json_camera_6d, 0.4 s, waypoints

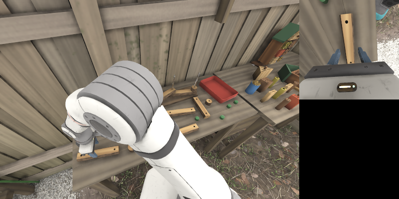R -271 246 630, 0 67 74, 19 73 -66, 57. Base. Head 16 48. Camera 713, 0 -67 -74
{"arm": {"position": [-0.271, 0.246, 0.630], "rotation": [0.983, -0.137, 0.125, 0.185, 0.730, -0.658], "gripper": 0.057}, "base": [0.000, 0.000, 0.000], "head": [0.276, 0.838]}

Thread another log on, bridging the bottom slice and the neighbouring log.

{"arm": {"position": [-0.271, 0.286, 0.675], "rotation": [0.983, -0.137, 0.125, 0.186, 0.730, -0.657], "gripper": 0.057}, "base": [0.000, 0.000, 0.000], "head": [0.274, 0.838]}
